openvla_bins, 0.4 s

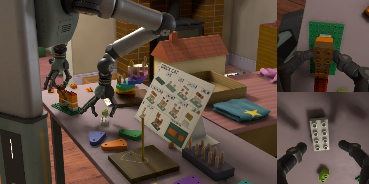R -165 104 1907, -7 95 31, -100 -5 -7, 54, tips 0 -37 145, 23 103 129, 0 34 147, -23 102 130. L -407 -33 2108, -4 96 27, 74 -15 65, 25, tips 0 23 144, 23 -78 145, 0 -20 145, -23 -78 145. Base. Camera 757, -1 -95 -32

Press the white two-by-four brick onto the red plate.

128 128 128 128 128 128 108 128 128 128 128 128 128 128 128 128 128 128 128 128 137 131 128 128 128 20 128 128 128 128 128 128 128 128 128 128 128 128 128 128 128
